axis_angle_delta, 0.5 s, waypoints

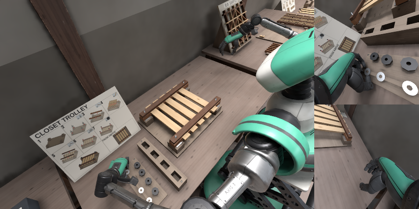R 507 -352 216, 0 0 -100, 82 58 0, 42, tips 15 18 124, 22 76 126, 4 75 125, -13 76 122, -28 78 110. L 464 566 15, 0 0 -100, -69 72 0, 19, tips 17 -23 106, 17 -71 107, 6 -44 74, -10 -40 66, -22 -39 59. Base. Camera 127 580 758, 54 -41 -73, -69 -72 -10

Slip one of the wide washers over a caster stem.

right position: 0.0 0.0 0.0; gripper: 4.3; thumb: 0.0 -0.1 0.0; index: 0.0 0.1 0.0; middle: 0.0 0.0 0.0; little: 0.0 0.0 0.0
left position: 0.0 0.0 -0.4; rotation: 0.48 -0.87 0.11 0.1; gripper: 1.2; thumb: 0.1 -0.5 0.0; index: 0.1 0.5 0.0; middle: 0.0 0.0 -0.1; ring: 0.0 0.0 -0.1; little: 0.1 0.0 -0.1
base: 0.0 0.0 0.0
